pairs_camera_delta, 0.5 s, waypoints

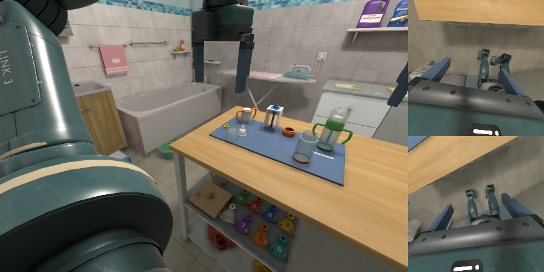R 293 -29 173, 0 86 52, 66 39 -64, 110. L 29 -117 345, 0 86 51, 66 39 -65, 110. Base. Head 49 31. Camera 433, 0 -86 -51

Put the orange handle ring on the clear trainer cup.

R: position x=+1 y=+0 z=+2 rotation rx=-0.1 ry=+0.0 rz=+0.0 | L: position x=+0 y=+0 z=+2 rotation rx=-0.1 ry=+0.0 rz=+0.0 | base forward=+42 left=+59 turn_left=-11.2
